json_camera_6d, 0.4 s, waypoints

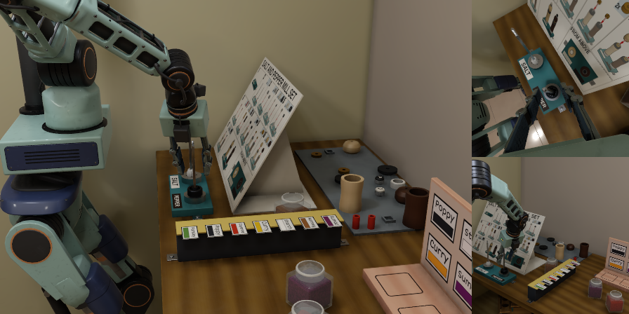R -100 20 1296, 7 68 73, 99 2 -11, 49. Base. Camera 599, -1 -93 -36
{"arm": {"position": [-0.100, 0.020, 1.296], "rotation": [0.095, -0.729, 0.677, 0.993, 0.024, -0.113], "gripper": 0.049}, "base": [0.000, 0.000, 0.000]}

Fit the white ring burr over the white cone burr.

{"arm": {"position": [-0.088, -0.093, 1.257], "rotation": [0.161, -0.731, 0.663, 0.982, 0.055, -0.179], "gripper": 0.052}, "base": [0.000, 0.000, 0.000]}
